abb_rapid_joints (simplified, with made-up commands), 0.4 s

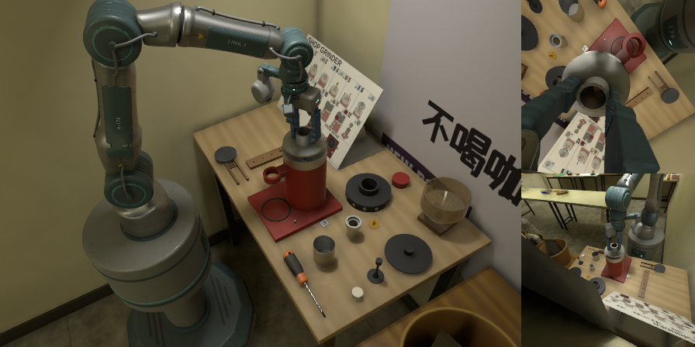R joints 7 9 104 0 66 -45, 492 -57 272, 0 0 -100, -61 79 0, 43. Torso joints 62. Base. Camera 206 -814 980, 15 67 -73, 94 -32 -10
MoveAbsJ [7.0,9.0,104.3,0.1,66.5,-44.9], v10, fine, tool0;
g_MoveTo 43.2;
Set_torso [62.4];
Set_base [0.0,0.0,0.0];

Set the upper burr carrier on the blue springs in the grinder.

MoveAbsJ [7.0,9.4,105.1,0.0,65.3,-44.8], v20, fine, tool0;
g_MoveTo 33.4;
Set_base [0.0,0.2,0.0];
